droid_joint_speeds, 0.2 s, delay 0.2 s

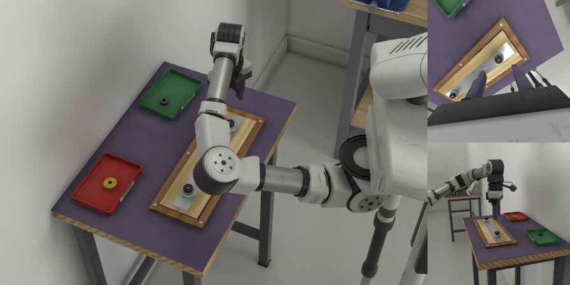R joints -16 107 71 108 68 101 132, 567 -291 129, 1 -1 -100, -76 -65 0, 56. Torso joints 522. Base. Camera 491 1043 1496, 6 -65 -75, -100 -6 -3

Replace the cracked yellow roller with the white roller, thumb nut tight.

[0.02, 0.04, -0.04, -0.08, -0.07, 0.07, 0.02, 0.00, 0.000, 0.000, 0.000, 0.00]
